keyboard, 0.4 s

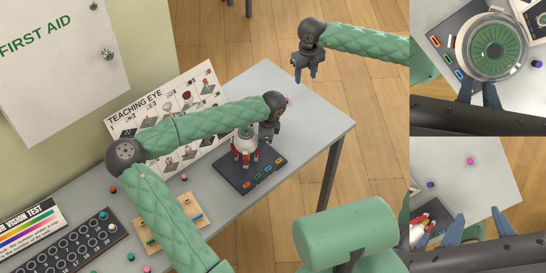R 267 1177 1187, 0 100 0, 93 0 38, 51. L 96 1296 991, -16 99 2, 12 0 99, 18. Base. Camera 1418, -6 78 62, 100 8 0

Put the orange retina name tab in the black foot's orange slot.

L> d2 r1 s1 z11
